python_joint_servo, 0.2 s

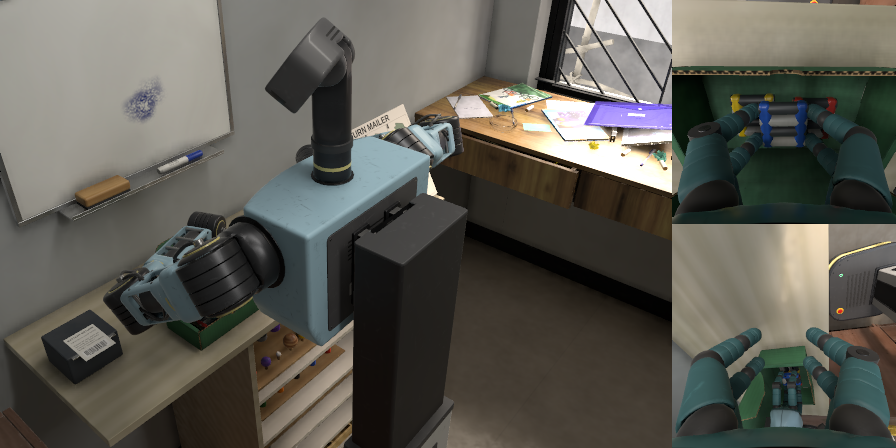R joints 31 75 -52 129 -114 69 65, 383 -241 977, 17 18 -97, -96 25 -12, 45, tips 19 -31 131, 19 31 131, -19 30 131, -19 -31 131. L joints 54 7 -80 76 -126 85 157, 434 -29 885, 0 0 -100, 1 100 0, 45, tips 19 30 131, 19 -32 131, -19 -31 131, -19 31 131. Torso joints 818. Base. Camera -511 680 1865, 53 -65 -55, -78 -63 0
right.servo_j([0.549, 1.312, -0.907, 2.260, -1.983, 1.208, 1.137])
right.gripper.move(0.045)
right.move_thumb(0.019, -0.031, 0.131)
right.move_index(0.019, 0.031, 0.131)
right.move_middle(-0.019, 0.030, 0.131)
right.move_ring(-0.019, -0.031, 0.131)
left.servo_j([0.936, 0.124, -1.404, 1.329, -2.204, 1.488, 2.737])
left.gripper.move(0.045)
left.move_thumb(0.019, 0.030, 0.131)
left.move_index(0.019, -0.032, 0.131)
left.move_middle(-0.019, -0.031, 0.131)
left.move_ring(-0.019, 0.031, 0.131)
torso.move(0.818)
base.move(0.000, 0.000, 0.000)

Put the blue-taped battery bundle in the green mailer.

left.servo_j([0.935, 0.130, -1.403, 1.337, -2.204, 1.489, 2.738])
left.gripper.move(0.031)
left.move_thumb(0.019, 0.016, 0.128)
left.move_index(0.019, -0.006, 0.123)
left.move_middle(-0.019, -0.005, 0.123)
left.move_ring(-0.019, 0.006, 0.123)
